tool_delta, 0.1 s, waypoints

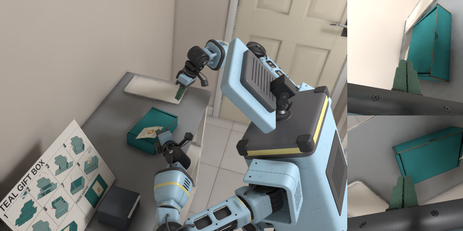R 72 945 1283, -33 94 -8, -46 -24 -86, 1. L -7 975 1071, -35 24 91, 29 95 -14, 0. Base. Camera 1975, 3 63 77, 100 -5 0

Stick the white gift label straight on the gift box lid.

R478511513492516501505 L558495593503503504500 B500500500
